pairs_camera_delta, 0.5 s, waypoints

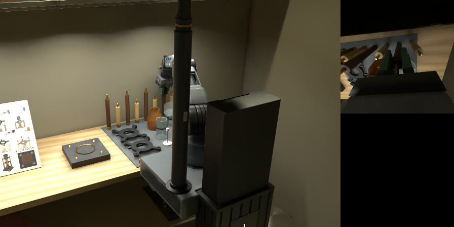R -38 -124 2024, -18 76 63, 84 -21 50, 21. Base. Camera 880, 2 -91 -41

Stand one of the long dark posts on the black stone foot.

position x=+1 y=-61 z=-27 grip=-21 | base forward=+0 left=+0 turn_left=+0.0
